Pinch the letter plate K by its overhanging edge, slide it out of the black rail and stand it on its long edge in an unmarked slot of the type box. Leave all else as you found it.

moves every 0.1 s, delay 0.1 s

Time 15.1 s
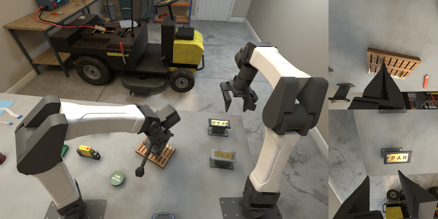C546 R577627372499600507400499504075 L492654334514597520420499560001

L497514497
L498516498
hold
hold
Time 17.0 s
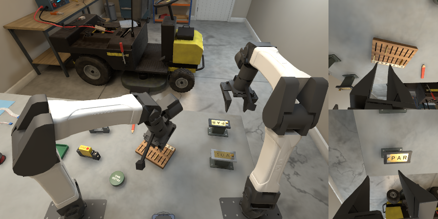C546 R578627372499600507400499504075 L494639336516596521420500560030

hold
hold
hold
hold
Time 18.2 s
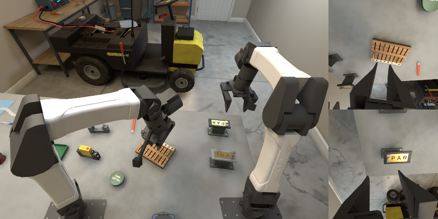C546 R578627372499600507400499504075 L491636334513597519420499560030

done
